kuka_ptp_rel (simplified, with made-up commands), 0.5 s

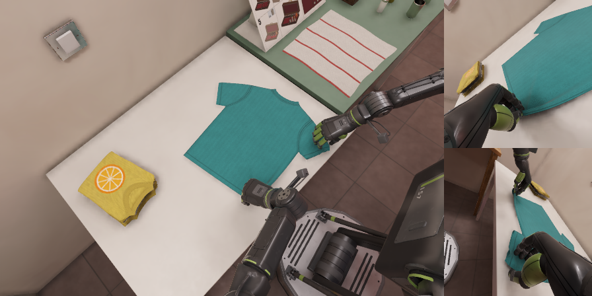R joints 2 73 -37 129 51 -37 3, 321 -219 16, 3 4 -100, 67 74 5, 30, tips 15 24 125, 21 69 126, 3 69 126, -12 70 121, -27 72 109. L joints 71 36 -103 119 -154 77 -85, 427 89 29, 0 0 -100, -100 3 0, 0, tips 15 -49 121, 22 -57 126, 3 -54 125, -12 -49 122, -27 -51 109. Torso joints 434. Base. Camera 349 332 942, 27 -32 -91, -82 -57 -4

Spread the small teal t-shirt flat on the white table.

R: PTP_REL {A1 0.68, A2 -1.17, A3 -0.27, A4 -0.47, A5 -0.11, A6 -0.90, A7 -0.31}
R: GRIP(20.2)
R: SET_thumb({thumb_x 0.7, thumb_y 9.6, thumb_z -2.0})
R: SET_index({index_x 0.0, index_y -5.4, index_z -1.0})
R: SET_middle({middle_x 0.2, middle_y -3.4, middle_z -1.0})
R: SET_ring({ring_x 0.0, ring_y -6.5, ring_z 0.1})
R: SET_little({little_x -0.1, little_y -7.4, little_z 0.0})
L: PTP_REL {A1 0.01, A2 -0.01, A3 0.01, A4 -0.10, A5 0.06, A6 -0.08, A7 -0.06}
